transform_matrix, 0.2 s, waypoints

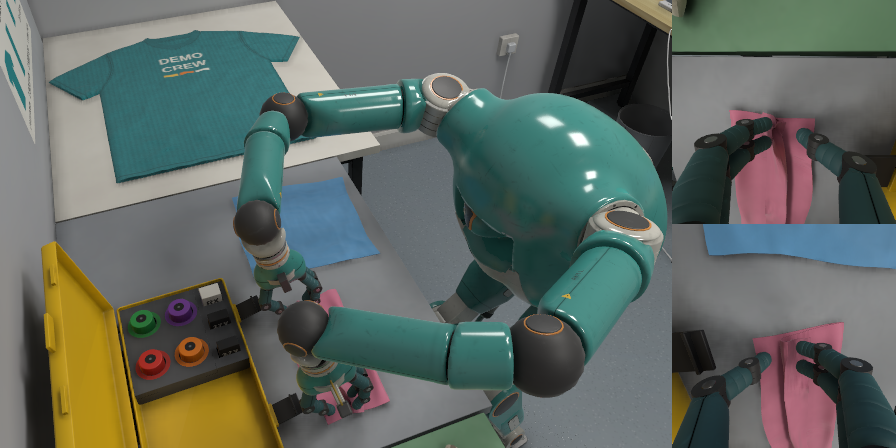R 524 -62 807, -22 4 -97, -96 15 22, 26, tips 0 -23 145, 12 21 147, -12 21 146. L 547 154 808, -23 4 -97, 96 -14 -23, 26, tips 0 22 145, 12 -21 146, -12 -21 146. Base. Camera 790 581 1689, -34 -63 -70, -88 48 0
right matrix: -0.152 -0.963 -0.221 0.524 -0.988 0.147 0.039 -0.062 -0.005 0.224 -0.975 0.807; gripper: 0.026; thumb: 0.000 -0.023 0.145; index: 0.012 0.021 0.147; middle: -0.012 0.021 0.146
left matrix: 0.141 0.963 -0.230 0.547 0.990 -0.137 0.035 0.154 0.002 -0.233 -0.973 0.808; gripper: 0.026; thumb: 0.000 0.022 0.145; index: 0.012 -0.021 0.146; middle: -0.012 -0.021 0.146
base: 0.000 0.000 0.000

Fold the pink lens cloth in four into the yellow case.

right matrix: -0.152 -0.976 -0.156 0.522 -0.988 0.149 0.033 -0.061 -0.009 0.159 -0.987 0.804; thumb: 0.000 -0.022 0.145; middle: -0.012 0.021 0.147
left matrix: 0.141 0.976 -0.165 0.543 0.990 -0.138 0.029 0.154 0.006 -0.168 -0.986 0.805; thumb: 0.000 0.023 0.146
